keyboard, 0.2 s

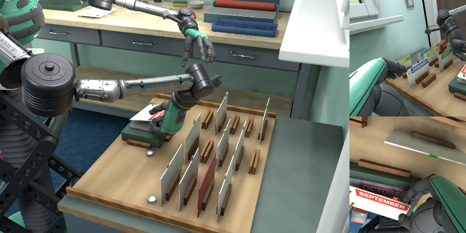R -60 494 813, -72 31 62, 14 94 -30, 15, tips 15 32 124, 24 61 125, 7 63 125, -10 41 65, -22 39 59. L 64 444 1108, -11 78 -62, -59 45 67, 96, tips 15 12 123, 21 -106 124, 4 -106 125, -13 -107 122, -28 -104 102. Base. Camera 580, 0 52 86, 100 0 0

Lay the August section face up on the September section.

R> a6 r2 s16 k1 l3 x1 middle 0 -1 0
